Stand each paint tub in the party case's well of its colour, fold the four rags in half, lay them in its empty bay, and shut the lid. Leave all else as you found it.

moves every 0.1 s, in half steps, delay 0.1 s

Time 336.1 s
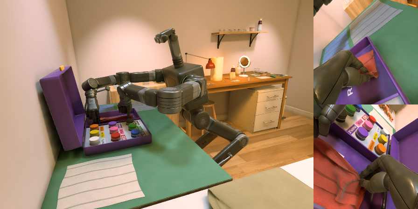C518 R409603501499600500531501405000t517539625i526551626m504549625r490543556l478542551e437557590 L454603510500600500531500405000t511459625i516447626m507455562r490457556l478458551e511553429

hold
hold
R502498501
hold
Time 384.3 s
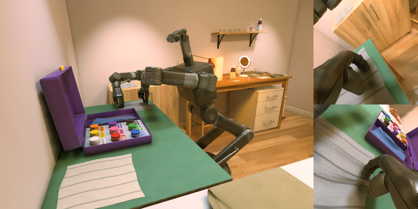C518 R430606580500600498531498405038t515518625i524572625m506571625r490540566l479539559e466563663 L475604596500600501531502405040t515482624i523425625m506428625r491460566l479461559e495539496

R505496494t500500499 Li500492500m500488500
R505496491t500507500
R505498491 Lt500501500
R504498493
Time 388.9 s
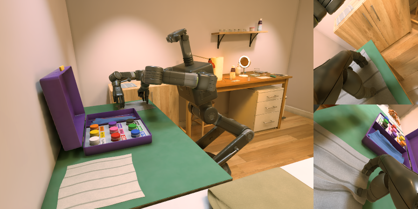C518 R432602574501600497531497405039t515518624i524571625m506573625r490540566l479539559e464563660 L475603595499600501531501405064t515493624i523414625m506414625r491460566l479461559e495539496

R499498507
R501506506498500499500t500501500
R502510501
R503512500
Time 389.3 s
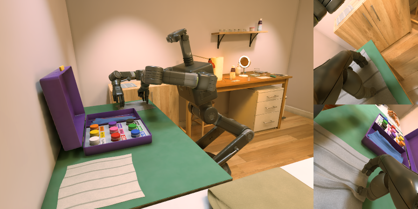C518 R431603575502600497531496405036t515521624i524572625m506572625r490540566l479539559e464564661 L475603595499600501531501405064t515493624i523414625m506414625r491460566l479461559e495539496

R501512498
R503512500
R503512500
R503510500
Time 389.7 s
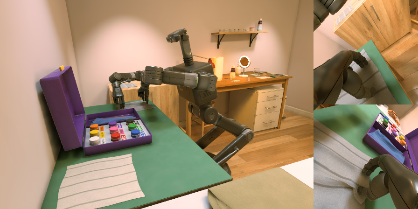C518 R432606575502600497531496405035t515521624i524572625m506572625r490540566l479539559e465565661 L475603595499600501531501405064t515493624i523414625m506414625r491460566l479461559e495539496

R501506498
hold
R501506498500500500500
hold
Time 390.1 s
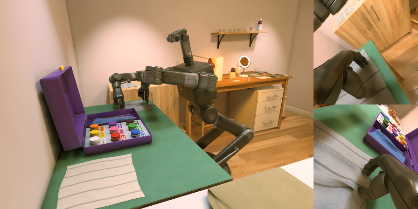C518 R431606575501600497531496405036t515521624i524572625m506572625r490540566l479539559e465565661 L475603595499600501531501405064t515493624i523414625m506414625r491460566l479461559e495539496

R503506500
Rt500505500i500495500m500495500
R504506495t500511500i500489500m500489500
R505506494t500512500m500489500
R505506491t501515497i499495499m500495498r500500499l500500499
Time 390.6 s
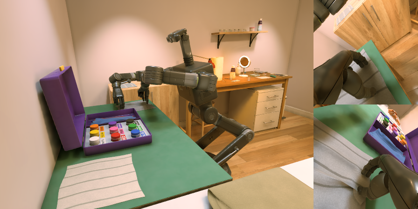C518 R431606575501600497531497405026t515522625i524563625m506563625r490540566l479539559e464565661 L475603596499600501531501405064t515493624i523414625m506414625r491460566l479461559e495539496

R506506489t502532490i498489496m499489495r500500497l501500498
R507506488t504542483i498484494m499485493l501500497
R506504489r500500497
R505500494t502518491m500492497r500500497l501500497
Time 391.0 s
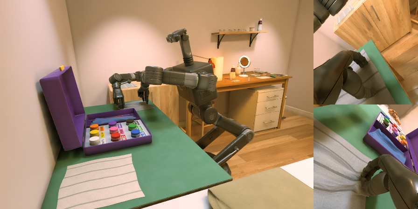C518 R432607573501600497531497405000t516545620i523556623m505554621r490540563l479539557e464565660 L475603595500600501531502405064t515493624i523414625m506414625r491460566l479461559e495539496

R505500494t502514494i498491497m500494498r500500497
R506500492t501510496i498492498m500495499r500500497l500501498
Rt500506499i498494499m500497500r500500497l500500498
R504500495t500502500i499496499m500498500l500500498
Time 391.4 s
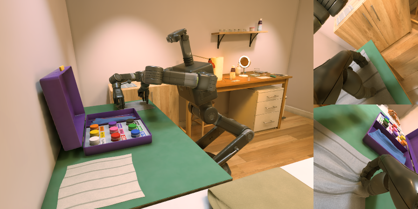C518 R432607573501600496531496405000t516544620i523556624m505554623r491540560l479539554e464565660 L475603595499600501531501405064t515493624i523414625m506414625r491460566l479461559e495539496

Rt500500501i500497500m500499501r500501497l500501498
Rt500498501i500498499m501500500
Rt499496502i500499500m501501501r499502499
R504500498l500501500
R504490498t499495502i500501500m500502501r500500501l500500501
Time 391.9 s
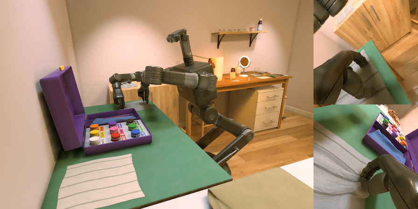C518 R432607572501600496531496405000t516543622i524556625m506555624r490541557l479540552e464565659 L475603595499600501531501405064t515493624i523414625m506414625r491460566l479461559e495539496

R503480500t499492502i500504500m500505501r500499506l501499505
R503472500t499490502i500506501m500507501r500499505l500499504
R503472500l500499503e498484499
R504482498i500503500r500500502l500500502
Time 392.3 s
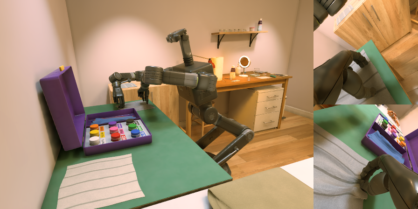C518 R432603572501600496531496405012t515534624i524561625m506561625r490540562l479540556e464563659 L475603595499600501531501405064t515493624i523414625m506414625r491460566l479461559e495539496

R501492498r500500502
Rr500500502l500500502
Rr500500502l500500502
Rr500500502
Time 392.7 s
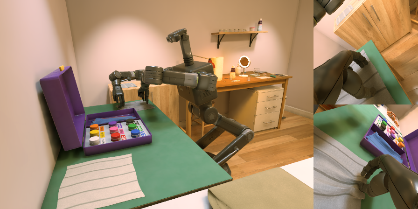C518 R432602572502600496531496405016t515531625i524562625m506562625r490540565l478539558e464563659 L475603595500600501531501405064t515493624i523414625m506414625r491460566l479461559e495539496

R502496501t500495500i500505500m500505500 L503498500
R501494506t500489500i500511500m500511500 L502498501
R500492510t500484500i500516500m500516500 L500500503
R500492510502500501500 L499500504
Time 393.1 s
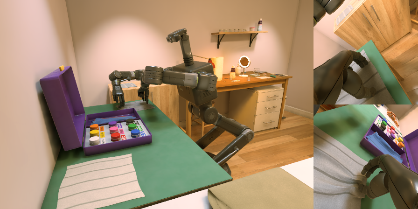C518 R432601573501600496531496405035t515522625i524572625m506572625r490540566l478539559e464562660 L475603596499600501531501405064t515493624i523414625m506414625r491460566l479461559e495539496

R500492510 L497502503
R498492512 L499500502
R498492512 L502500501
R498492512502502501500 L502498501
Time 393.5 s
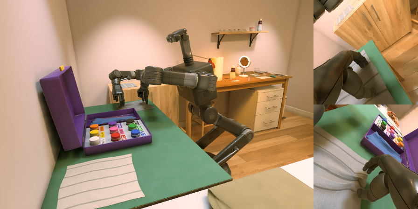C518 R431600576501600497531497405049t515515625i524579625m506579625r490540566l478540559e464562661 L474604597500600501531501405064t515493624i523414625m506414625r491460566l479461559e495540497

R499494507
hold
R503498500
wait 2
R504504498 L503500500
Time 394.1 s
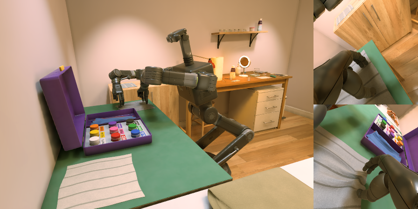C518 R431599577500600498530498405050t515515625i524579625m506579625r490540566l478540559e465562662 L474604597499600501531501405064t515493624i523414625m506414625r491460566l479461559e495540497

R505512497 L503502500
R505516497500498500500 L503502500
R504516495 L503502500
R503514497 L503504500502500501500
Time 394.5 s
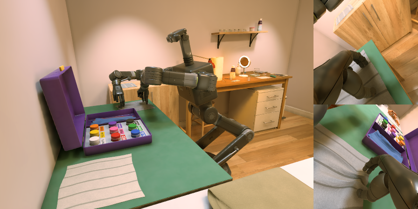C518 R432603577501600498531497405050t515515625i524579625m506579625r490540566l478540559e465563662 L474604597499600501531501405064t515493624i523414625m506414625r491460566l479461559e495540497

R504512498 L503506500
R503510500 L503506497
R501510498 L503506497
R501510498 L501506498
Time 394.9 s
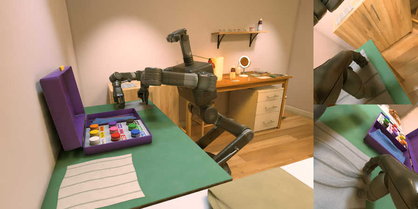C518 R432606577501600498531498405050t515515625i524579625m506579625r490540566l478540559e465564662 L474606597499600502531502405064t515493624i523414625m506414625r491460566l479461559e494541497

R503508500 L503506500
R503504500 L503504500
hold
L501504498t501499500
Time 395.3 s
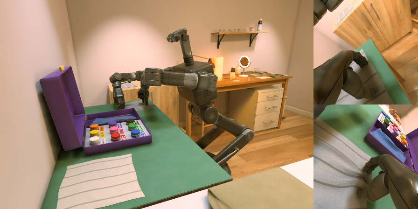C518 R432606577500600498531498405050t514515624i524579625m506579625r490540566l478540559e465565662 L474606597499600502531502405064t514494624i523414625m506414625r491460566l479461559e494541498

Rt501500500
hold
R503504500498500499500t501506500i500495500m500494500 Lt501493500i500506500m500505500
Rt500512500i500489500m500489500 Lt501488500i500512500m500511500
Ri500488500m500488500 Lt501487500i500513500m500512500
Rt501500500i500489500m500488500 Lt501498500i500512500m500512500
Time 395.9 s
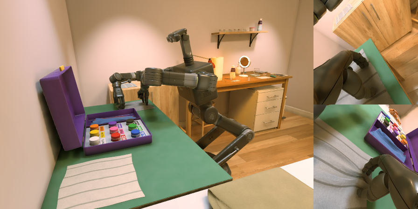C518 R431606577500600498531498405038t515517625i524570625m506570626r490540566l478540559e465565662 L474607597499600501531502405054t514492624i524423625m506422625r491460566l479461559e494541498

Rt501509499i500498500m500497499 Li500512500m500512500
R504506495497500497500t502525494i499493498m499492496r500500498l501500498 Li500512500m500512500
Rt504539488i498487495m499487493r500500497 L503504497503500500500t501490500i500503499m500502499
Rt504541486i498485495m499486494l501500497 Lt502473497i499510497m500507496r500499498l500500498
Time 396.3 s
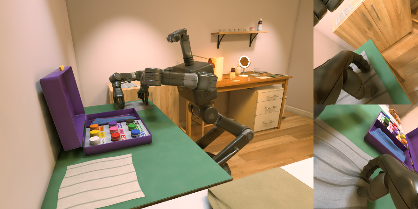C518 R431607577501600497531497405011t516534622i523561623m506559622r490540564l479540558e465565662 L474606597499600503531503405044t515492624i524431626m506434625r491460566l479461559e494542497

Rt503525489i499488496m500489496r500500497 Lt503459491i498517494m499512494r500500497
Rt502517493i499489497m500490497r500500497l500500498 L503504500502502501500t503459489i498516495m499515494l501500497
Rt501516493m500491497l500500498 Lt503471490i498513496m499513496r500500497
R502498501t501514495i499490498m499492498r500500497l500500498 L502498501502500501500t501485495i499511498m500510498r500500497l501499498
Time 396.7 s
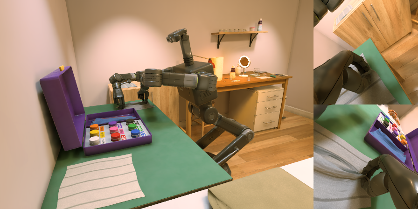C518 R432607576501600496531496405000t518542620i523558623m506556622r490540561l479540555e465565662 L474607597499600503530503405000t517459619i522444622m505445620r491460563l479461556e494542497

R502498501500500500500t500510497i499491498m499493498l500501498 Lt501485494i499512497m500509498l500500498
R502500501t499505499i499494499m500495499r500501497l500501498 L503498497502500501500t501485494i499512496m500510497r499500497l500500498
R502500501498500499500t499502500i499495499m500496500l500501498 Lt500488496i498511497m500508498l500500498
Rt498500501i499496499m500497500r500501498l500501498 Lt499494499i498508499m500505500r500499497l500499498
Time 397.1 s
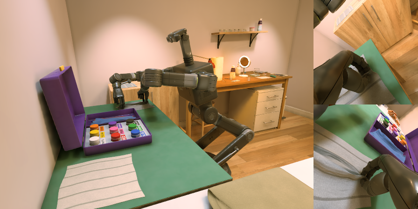C518 R432607576502600495531495405001t517541621i523558625m506555624r490541558l479541553e465566662 L474607597498600504530504405000t517460620i524446624m506448622r490460560l479460554e494542496

Rt498498501i500497500m500498500r500501499 Lt499498500i499506499m500503500l500499498
Rt498498501i500498500m500499500r499502500 Lt499499500i499506499m500503500r500499498l500499498
Rt498498501i500499500r499501501l500500501 Lt499500501i500505500m500502501r500499498
Rt498497501m500500501r500500502l501499503 Lt499502501i500504500m500501501r499498499
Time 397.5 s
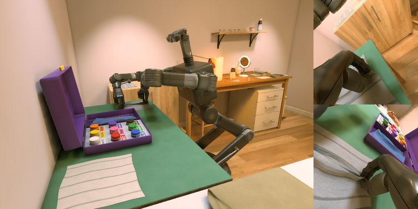C518 R432607577502600495531495405003t517538623i523556625m506555624r490542557l478541552e465566662 L474607597498600504530505405000t517463622i523447625m506450623r490459557l478459552e494542496

Rr500499503 L503504497500500500500t499502501r499499501l500500501
Ri501500500r500499504l501499503 Lr500500503l500501502
Rt499497501l500499503 L503504497500500500500t499501501r500501504l501501503
Rr500499503 Lt499501501m500500501l501501503
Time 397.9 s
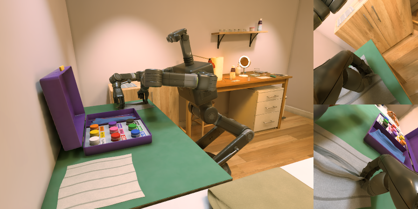C518 R432607577502600495531495405003t516538623i524557625m506555625r490541561l479540555e465566662 L474607597498600505530505405001t516465623i524448626m506450624r490459559l478459553e494543496

Rt499498501i499499500l500499502 Lt499499500m500501500r500500503l501501503
Rt499505499i499496499m500496499r500500501 Lt500493498i499506498m500504499
Rt500513495i498492497m500493496r500501498l500501498 Lt501485495i497510496m499508496r500500499l500500499
Rt501518493i498490496m499490495r500500497l501501498 Lt501480492i497512495m499510494r500500497
Ri498490496r500500497l501501498 Ll500499498
Rt501518493r500500497l501501498 Lm499510495r500499497l501499498
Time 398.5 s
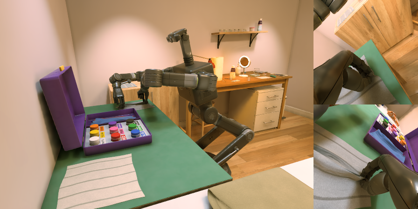C518 R432607577502600495531495405001t516539623i523555625m506554624r490541561l479540555e465566662 L474607597498600505530505405000t516463623i524450625m506451624r490459560l479460554e495543496

Rl500500498 Ll501499498
Rr500501497l500500498 Lr500499498l500499498
Rm500490495l500500498 Lr500499498
R501502498r500501498 Ll500499499
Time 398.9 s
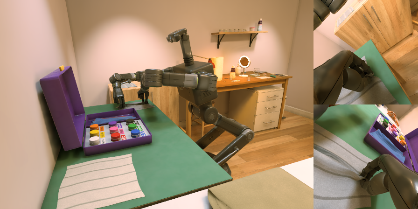C518 R432607577502600495531495405001t516539623i524555625m505554624r490541558l479540553e465566662 L474607597498600505530505405000t515463623i525450625m502452624r490458557l479459552e494543496

Rl500501498
Rr500501499
R501496498l500501499 L501498496
R500488500r499501499 L502490494
R502480501 L502480494
R502472501499500502500e500484503 L504474498
